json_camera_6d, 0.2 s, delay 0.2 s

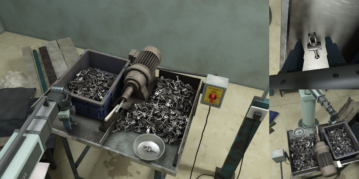R -336 174 1228, 1 74 67, -5 -67 74, 46. Camera 965, 0 -74 -67
{"arm": {"position": [-0.336, 0.174, 1.228], "rotation": [-0.999, 0.038, -0.033, -0.050, -0.667, 0.744], "gripper": 0.046}}

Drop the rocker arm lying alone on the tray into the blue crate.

{"arm": {"position": [-0.336, 0.174, 1.228], "rotation": [-0.999, 0.038, -0.033, -0.050, -0.667, 0.744], "gripper": 0.002}}
